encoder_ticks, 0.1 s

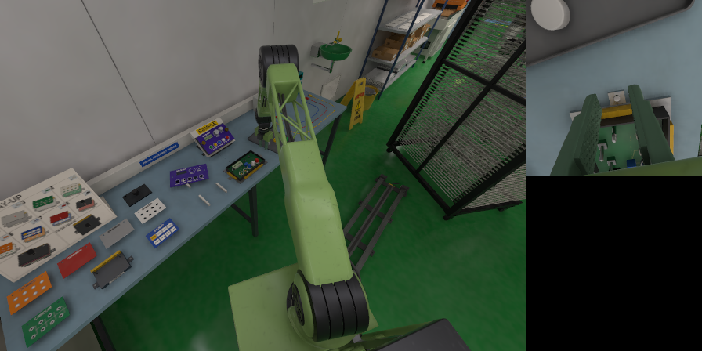R joints 9 64 84 0 33 48, 975 -136 55, 0 0 -100, -83 -55 0, 31. Torso joints 816. Base. Camera 15 171 934, 63 -20 -75, -30 -95 0
2145,2773,3002,2053,2418,2589,31,816,0,0,2048

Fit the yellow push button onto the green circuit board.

2166,2797,2925,2042,2468,2558,31,816,0,0,2048
